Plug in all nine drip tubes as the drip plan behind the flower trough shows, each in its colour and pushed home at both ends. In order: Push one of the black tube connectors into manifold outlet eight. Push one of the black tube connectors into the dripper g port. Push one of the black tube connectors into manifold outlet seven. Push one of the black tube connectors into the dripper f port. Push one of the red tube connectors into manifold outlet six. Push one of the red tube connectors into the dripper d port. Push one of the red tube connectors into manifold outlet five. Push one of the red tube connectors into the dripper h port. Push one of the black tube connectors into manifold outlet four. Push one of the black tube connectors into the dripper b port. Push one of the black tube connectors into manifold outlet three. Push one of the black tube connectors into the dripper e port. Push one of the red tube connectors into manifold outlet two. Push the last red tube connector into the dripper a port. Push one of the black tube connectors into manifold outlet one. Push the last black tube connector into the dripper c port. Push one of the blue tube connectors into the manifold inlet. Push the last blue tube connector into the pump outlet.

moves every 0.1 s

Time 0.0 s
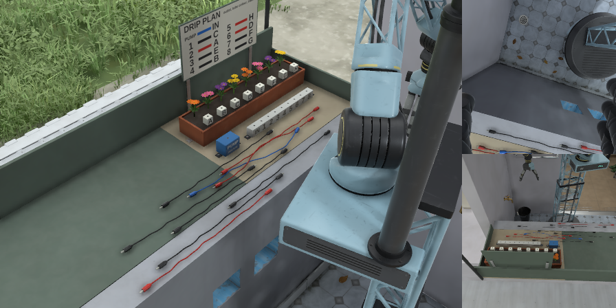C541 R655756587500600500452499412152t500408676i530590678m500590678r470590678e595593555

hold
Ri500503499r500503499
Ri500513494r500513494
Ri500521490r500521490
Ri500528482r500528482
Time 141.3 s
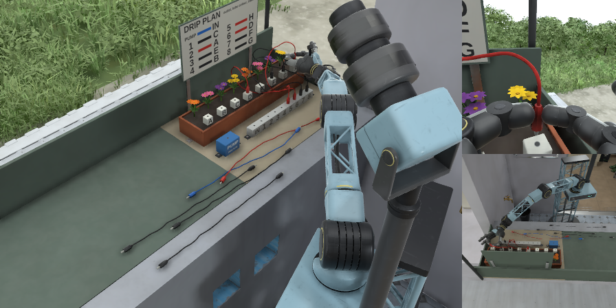C541 R577800767461510591592500539006t500483657i530595676m500513660r470594676e590756595

hold
R500499499
R500501499
R501505499501500499500
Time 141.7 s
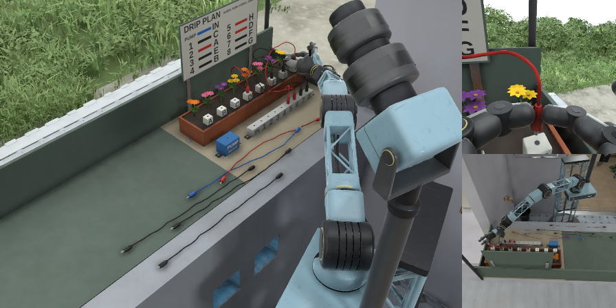C541 R577801767461510591592500539006t500483657i530595676m500513660r470594676e590756595

R501508500502500499500
R501508500
R500507500
R500505499
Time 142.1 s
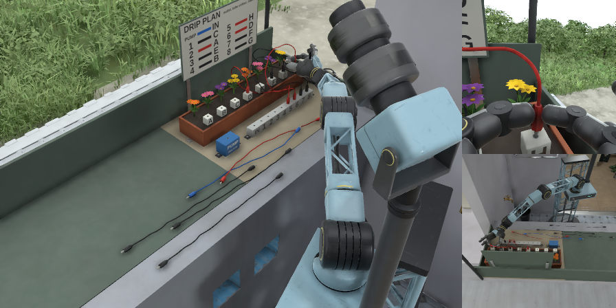C541 R577804767461509592592498539006t500483657i530595676m500513660r470594676e591758595

R499506499
R500505500
R500504500
hold
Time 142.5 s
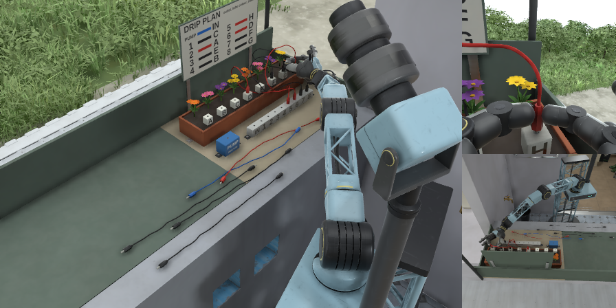C541 R577806767461509592592498540006t500483657i530595676m500513660r470594676e591760595

hold
R500505500500496500500
R500508500500493499500
R500510500
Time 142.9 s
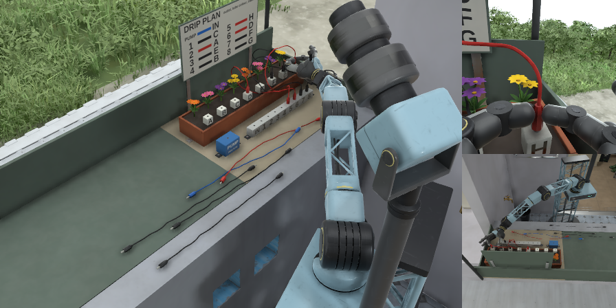C541 R577807767456509590590498544006t500483657i530595676m500513660r470594676e592764596

R500510500500498500500
R500511500
R500513500
hold
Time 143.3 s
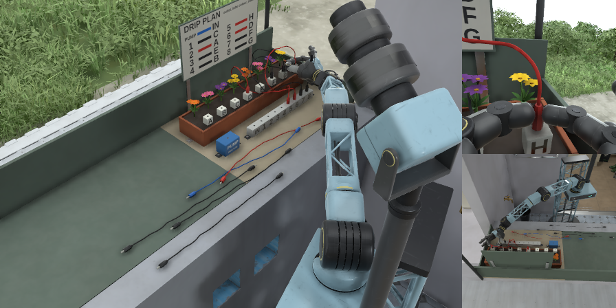C541 R577807766455509589589498546006t500483657i530595676m500513660r470594676e593766596

hold
hold
R500503500
R500498501
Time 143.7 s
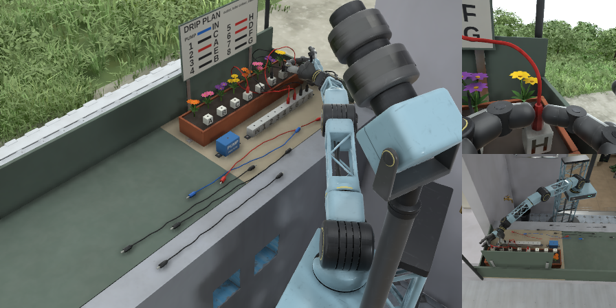C541 R577808767455509589589498546006t500483657i530595676m500513660r470594676e593766596

R500497501
R500497500
hold
hold
R500499499
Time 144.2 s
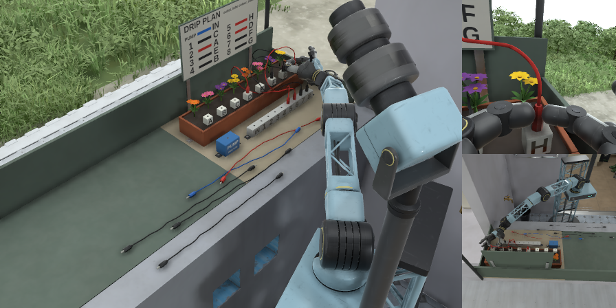C541 R577808767455509589589498546006t500483657i530595676m500513660r470594676e593766596

R500501499t500513493m500479487
Rt500504498m500492496
R500500500t500499500m500499500
R500499500m500500499
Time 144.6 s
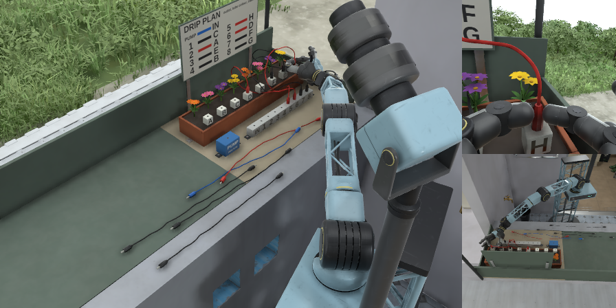C541 R577808767455509589589498546009t500482658i530595676m500514661r470594676e593766596

Rt500499499m500500499
R500498499m500500499
R501497498t500497499m500502499
R505495490t500493500i500510495m500507499r500510495
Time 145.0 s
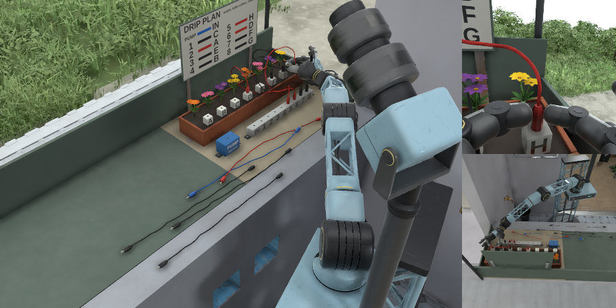C541 R577807766455509589589498546012t500480657i530595676m500515660r470594676e593765596

R510491480500500499500i500517491m500508500r500517491
R516482471502498496500t500497501i500517490m500506501r500517491
R518475467504495492500i500516489m500502501r500516489
R518469466507492486500i500514489r500515489
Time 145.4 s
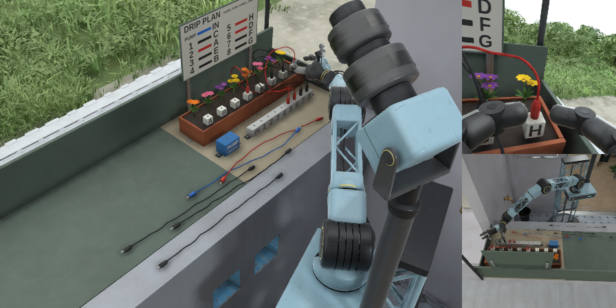C541 R584799754452509587587489548023t500476658i530615665m500522660r470614666e596746592

R514466466509489482500i500511491r500512491
R508472460510487480500i500507494r500508494
R501484454510486479500
R495493449509486479500i500502499r500501499
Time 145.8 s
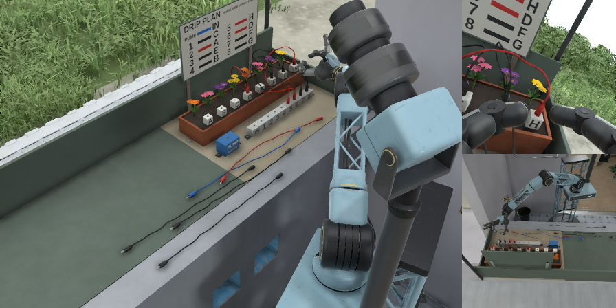C541 R585790736441512580570458558022t500476658i530624657m500522660r470624658e597728585

R492498447508486479500
R490502446507485479500e495466481
R489504446506485479500e493467480
R487506445504485478500e487466479
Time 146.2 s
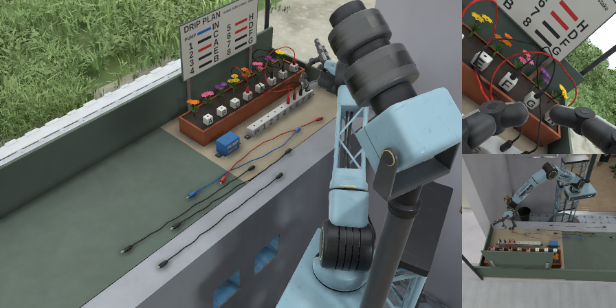C541 R581791714433524570542434563022t500476658i530625657m500522660r470624657e594712576

R485507444503486477500e482464476
R484508443501487476500
R484509443500488475500
R483509442499490474500
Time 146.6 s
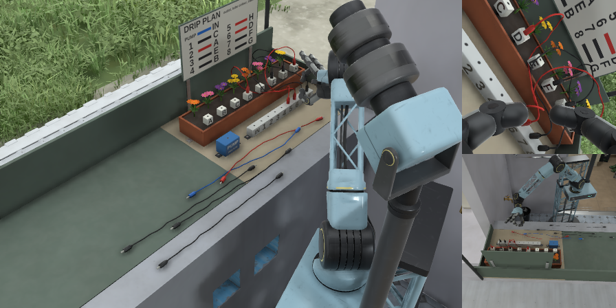C541 R574795690434545560507424565022t500476658i530625657m500522660r470624657e585696565

R483510442498491474500
R482511441498492474500
R481512441497492474500
R480513439496493474500
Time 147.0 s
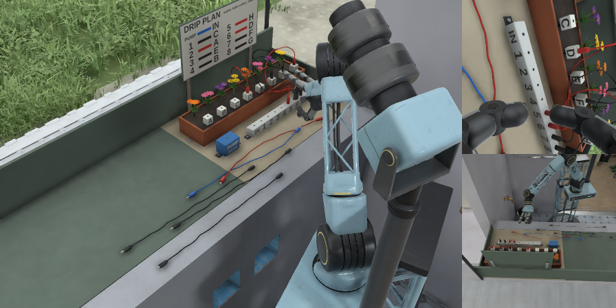C541 R567800665448568552473429565022t500476658i530625657m500522660r470624657e573681548

R481513438495493474500e475470452
R482514441494493476500e482475456
R484513447494494479500e484481462
R485513452493494481500e481486468
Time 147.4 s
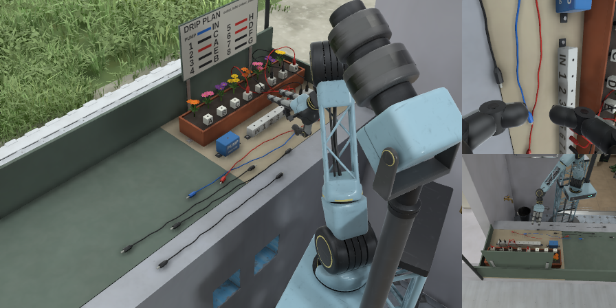C541 R560806641468584544448446566022t500476658i530625657m500522660r470624657e565670530

R486512457492495484500
R488512462492495486500
R488512464492496487500
R488515464491496487500
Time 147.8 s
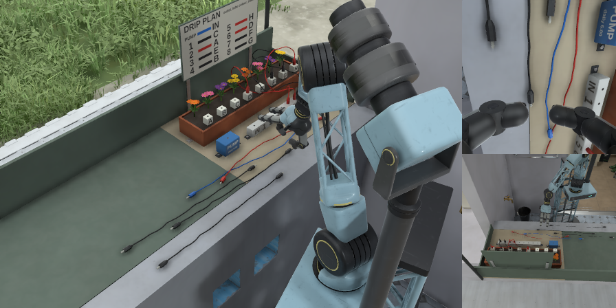C541 R555811625482593533435464567022t500476658i530625657m500522660r470624657e557667520

R487517464490496487500
R488519464489496487500
R489524469489496487500e463511499
R491533475488496486500e455520511
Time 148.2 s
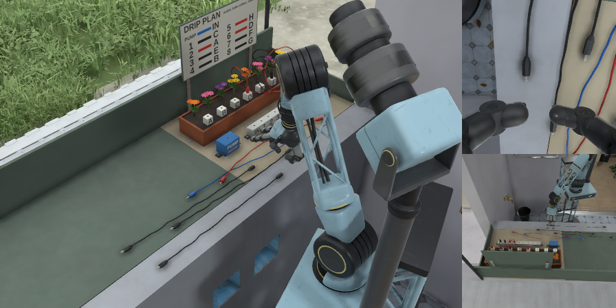C541 R550820610497598518426486566022t500476658i530625657m500522660r470624657e544669517

R494537485489497488500e452526518
R496532494492499491500e458527517
R499519499e472519511
R501508500
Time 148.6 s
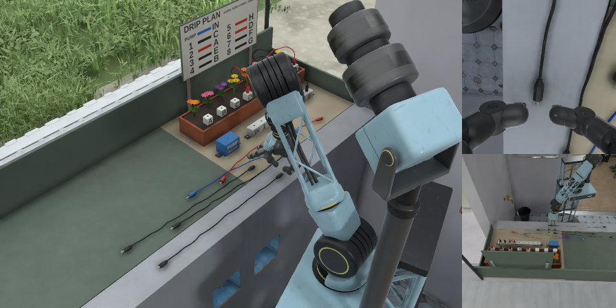C541 R549832608507599508425500566022t500476658i530625657m500522660r470624657e527679523

hold
hold
R499501499
R496509494500502500500e489506500
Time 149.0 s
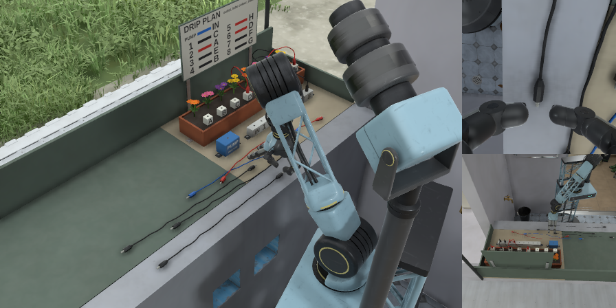C541 R549832607507599508425500566022t500476658i530625657m500522660r470624657e527679524

R493517490499504500500e480512501
R494518492
R499515497
R501510500
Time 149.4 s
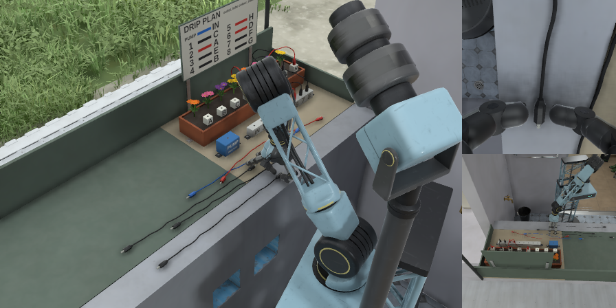C541 R547839605507600507427501568022t500476658i530625657m500522660r470624657e521684525

R500508500
R499506500
R500505500i500499501
R500503500
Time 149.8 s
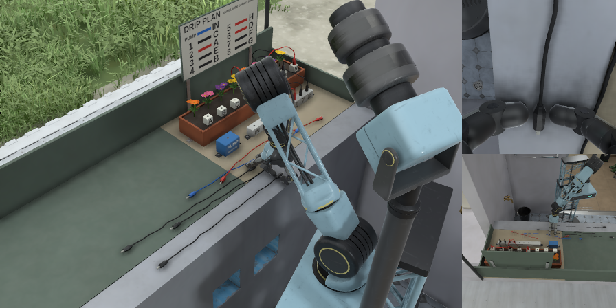C541 R547841605507600507427500568022t500476658i530625657m500521660r470624657e521685527

hold
Rt500501500i500500499m500498500
Rt500505500m500495500
hold
Ri500501499m500495500
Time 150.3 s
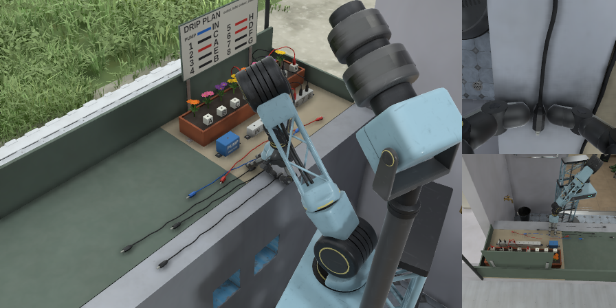C541 R547841605506600507427500568016t500479658i530624658m500518660r470624657e521685527

R501501499500500499500t500503500i500501499m500495500
Rt500503500m500495500
Rt500499500m500499500
Rt500504497i500499501m500491495r500497502
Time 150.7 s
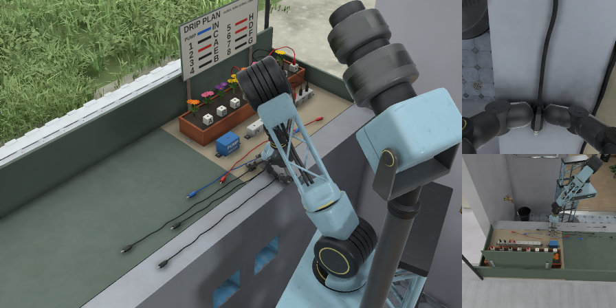C541 R547841605507599508427499568011t500481658i530624658m500515660r470624657e521684527

R500502500t500510493i500495504m500481488r500494505
Rt500515490i500491507m500475482r500493506
Ri500489509m500477484r500492506
Rt500516492i500488510m500476485r500492506
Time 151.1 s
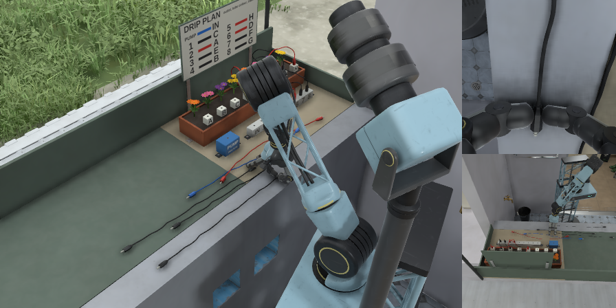C541 R547841605506599508427499568007t500482656i530620661m500513658r470618663e522684527

Ri500489508r500492506
Ri500490508r500492505
Rr500492505
Ri500492506m500475484r500492505
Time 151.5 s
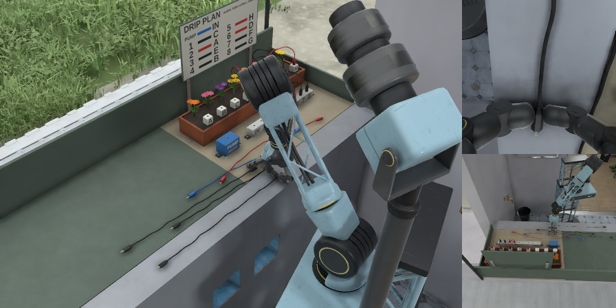C541 R547841605505599509427498568007t500483657i530618663m500513659r470610668e522684527

Ri500492506r500492505
hold
R502500499i500492506r500492505
R502491499498501498500
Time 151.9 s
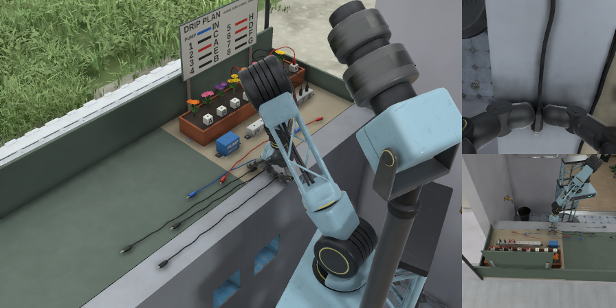C541 R547841605505599509427498568006t500483657i530617664m500513659r470608670e522684527

R501481499499502500500i500492506r500492505
R501473500500505506500e520482488
R502469502502509513500e539475490
R505466507503513517500e548474492
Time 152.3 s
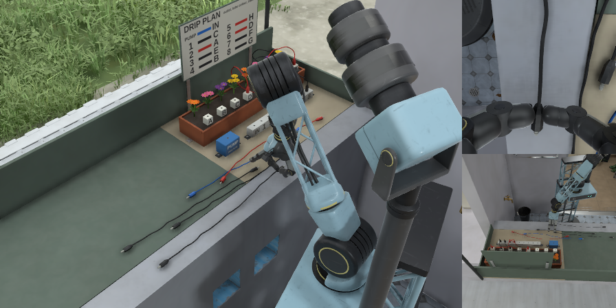C541 R547832605500600509431493572006t500483657i530609669m500513659r470600674e530677522

R504466513504514519500
R504470522505514520500
R506475529505514521500
R506481534505515521500
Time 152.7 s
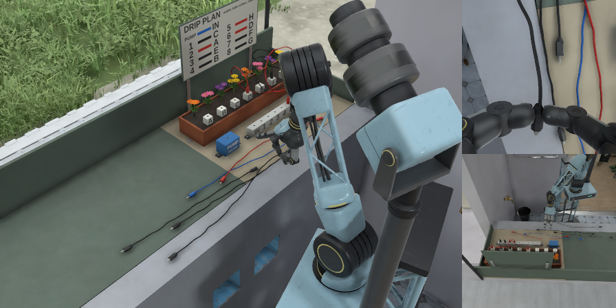C541 R549818614474594520454470584006t500483657i530609670m500513659r470600675e547670521

R506485537506515521500
R506488539506515520500
R506490540506515520500
R506492539507516520500
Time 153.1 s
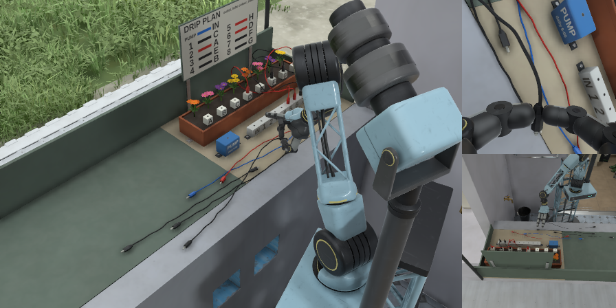C541 R551813630455582534484455588006t500483657i530609670m500513659r470600675e555672530

R506492540507516520500
R506493540507516519500
R505495541506517519500
R505496541506517519500
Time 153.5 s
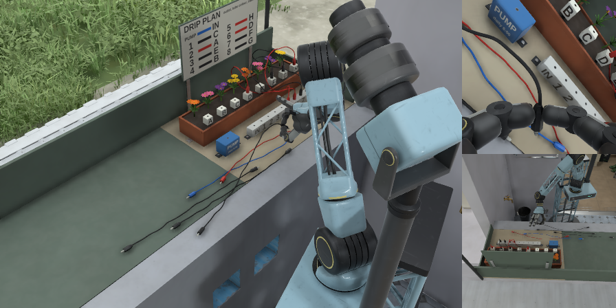C541 R553809647445565553518447583006t500483657i530609670m500513659r470600675e559677540

R506496541506517519500
R505497541505518519500
R505497542505518519500
R504498542505518519500
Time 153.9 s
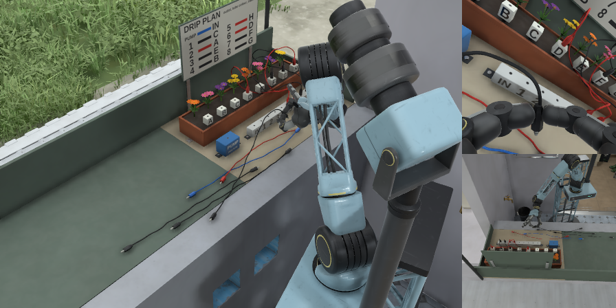C541 R555807664445546570551451571006t500483657i530609670m500513659r470600675e561685551

R504498542504518518500
R504499542503518518500
R503500542503518519500
R503502543503518519500
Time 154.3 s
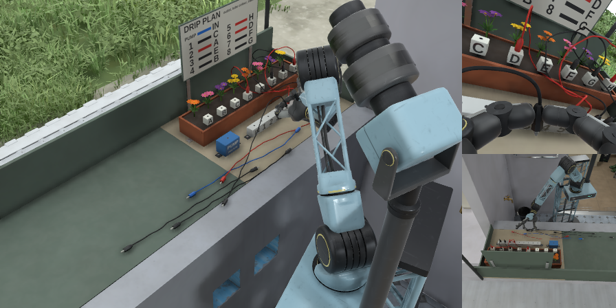C541 R557806682455530584577466554006t500483657i530609670m500513659r470600675e562693560

R502503544503517519500
R502507543503517519500
R502513540503517519500
R499522531503515517500e489534524
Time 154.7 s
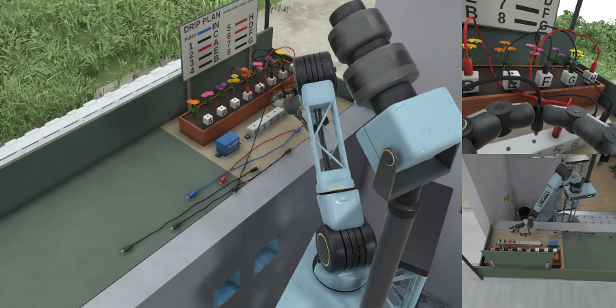C541 R559808701470516594594488532006t500483657i530609670m500513659r470600675e561704570

R498528522502512514500e489534522
R497528513501507508500e492529518
R498523508
R499514503
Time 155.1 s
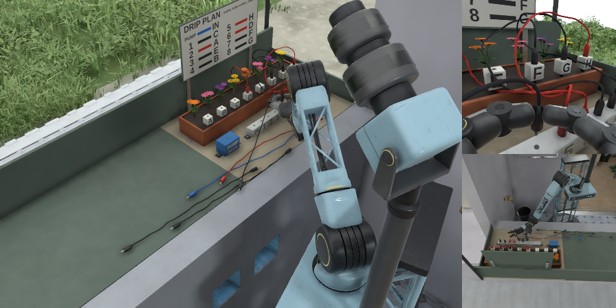C541 R558819708478511597598500522006t500483657i530609670m500513659r470600675e558715577

hold
hold
hold
hold
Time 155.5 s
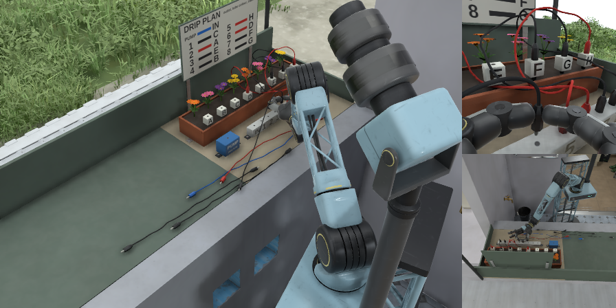C541 R558820708478511597598500522006t500483657i530609670m500513659r470600675e558717578

R501504499501500499500
R502508499
R501510499
R500508500501501500500
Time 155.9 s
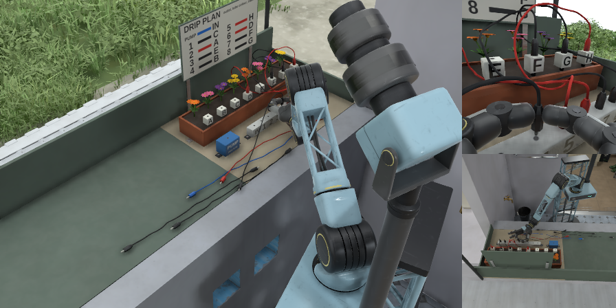C541 R559823708478510597598499522006t500483657i530609670m500513659r470600675e558719579

R500506500
R499505500500500500500
R500504500
R500504499
